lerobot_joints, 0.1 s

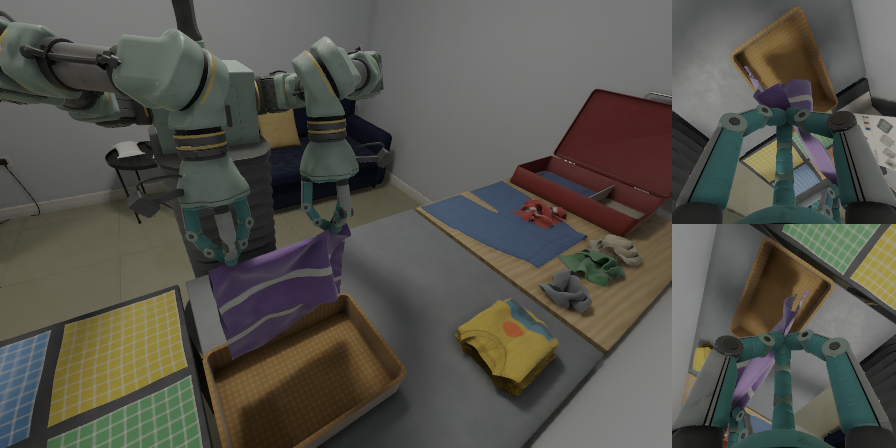R joints 115 16 -106 71 -106 97 24, 629 -89 1184, 25 0 -97, -97 1 -25, 0, tips 0 -9 143, 5 5 142, -3 0 140. L joints 110 17 -95 71 -118 106 19, 630 91 1184, 25 0 -97, 97 -1 25, 0, tips 0 10 143, 5 -2 141, -7 -3 142. Torso joints 432. Base. Camera 959 -130 1492, -65 45 -61, 52 85 8
{"right_j1.pos": 115.1, "right_j2.pos": 16.1, "right_j3.pos": -105.8, "right_j4.pos": 71.3, "right_j5.pos": -106.3, "right_j6.pos": 97.5, "right_j7.pos": 23.6, "right_grip.pos": 0, "right_thumb_x.pos": 0.0, "right_thumb_y.pos": -8.7, "right_thumb_z.pos": 143.3, "right_index_x.pos": 5.3, "right_index_y.pos": 4.8, "right_index_z.pos": 141.9, "right_middle_x.pos": -3.3, "right_middle_y.pos": 0.1, "right_middle_z.pos": 140.0, "left_j1.pos": 109.7, "left_j2.pos": 17.4, "left_j3.pos": -95.4, "left_j4.pos": 71.2, "left_j5.pos": -118.0, "left_j6.pos": 106.2, "left_j7.pos": 19.3, "left_grip.pos": 0, "left_thumb_x.pos": 0.0, "left_thumb_y.pos": 9.6, "left_thumb_z.pos": 142.6, "left_index_x.pos": 5.0, "left_index_y.pos": -2.5, "left_index_z.pos": 141.2, "left_middle_x.pos": -7.1, "left_middle_y.pos": -3.4, "left_middle_z.pos": 142.4, "t1.pos": 431.9, "forward.pos": 0.0, "left.pos": 0.0, "turn_left.pos": 0.0}

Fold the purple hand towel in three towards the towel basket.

{"right_j1.pos": 113.3, "right_j2.pos": 14.2, "right_j3.pos": -105.8, "right_j4.pos": 66.0, "right_j5.pos": -108.8, "right_j6.pos": 93.0, "right_j7.pos": 22.7, "right_grip.pos": 16, "right_thumb_x.pos": 0.0, "right_thumb_y.pos": 13.2, "right_thumb_z.pos": 128.3, "right_index_x.pos": -19.4, "right_index_y.pos": -11.1, "right_index_z.pos": 119.0, "right_middle_x.pos": 19.9, "right_middle_y.pos": -10.9, "right_middle_z.pos": 120.8, "left_j1.pos": 108.2, "left_j2.pos": 15.8, "left_j3.pos": -95.2, "left_j4.pos": 66.1, "left_j5.pos": -120.5, "left_j6.pos": 101.2, "left_j7.pos": 18.8, "left_grip.pos": 15, "left_thumb_x.pos": 0.0, "left_thumb_y.pos": -10.7, "left_thumb_z.pos": 129.0, "left_index_x.pos": -18.8, "left_index_y.pos": 11.0, "left_index_z.pos": 120.7, "left_middle_x.pos": 18.8, "left_middle_y.pos": 10.3, "left_middle_z.pos": 119.7, "t1.pos": 431.9, "forward.pos": 0.1, "left.pos": 0.2, "turn_left.pos": 0.0}
